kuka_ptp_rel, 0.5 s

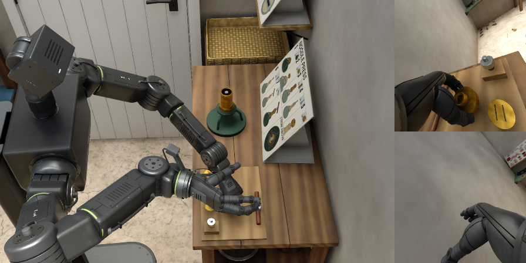R joints -8 124 21 135 -153 71 15, 525 -304 625, 96 27 -4, 27 -96 2, 81, tips 13 -10 103, 18 89 104, 3 90 105, -11 90 102, -24 88 86. L joints 52 21 -83 70 64 -35 -11, 533 3 46, 0 0 -100, -52 85 0, 51, tips 12 -6 105, 20 -70 105, 5 -70 106, -8 -33 49, -18 -33 44. Torso joints 853. Base. Camera 410 -873 1473, 2 65 -76, 100 -8 -4

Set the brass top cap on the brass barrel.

R: PTP_REL {A1 0.01, A2 0.07, A3 0.06, A4 -0.10, A5 0.12, A6 -0.07, A7 -0.05}
L: PTP_REL {A1 -1.67, A2 11.16, A3 6.47, A4 16.93, A5 -18.89, A6 -11.09, A7 30.55}
L: GRIP(36.0)
L: SET_ring({ring_x -0.9, ring_y -1.0, ring_z -0.6})
